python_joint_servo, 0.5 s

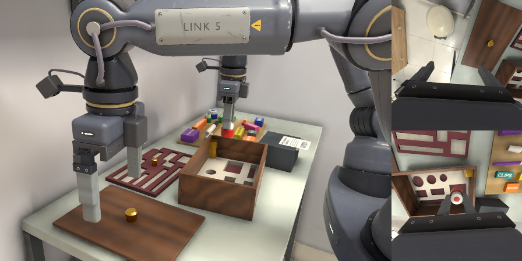R joints -18 32 12 86 -25 75 41, 466 -58 153, 0 0 -100, -4 -100 0, 29. L joints 4 36 -12 54 -13 86 -13, 562 378 177, 0 0 -100, 0 -100 0, 110. Torso joints 369. Base. Camera 361 717 416, 23 -91 -35, -96 -26 5
right.servo_j([-0.322, 0.557, 0.216, 1.500, -0.432, 1.306, 0.712])
right.gripper.move(0.029)
left.servo_j([0.068, 0.622, -0.207, 0.950, -0.220, 1.498, -0.226])
left.gripper.move(0.110)
torso.move(0.369)
base.move(0.000, 0.000, 0.000)

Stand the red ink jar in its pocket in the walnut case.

right.servo_j([-0.450, 0.813, 0.244, 1.268, -0.468, 1.325, 0.846])
right.gripper.move(0.026)
left.servo_j([0.068, 0.622, -0.207, 0.951, -0.220, 1.498, -0.226])
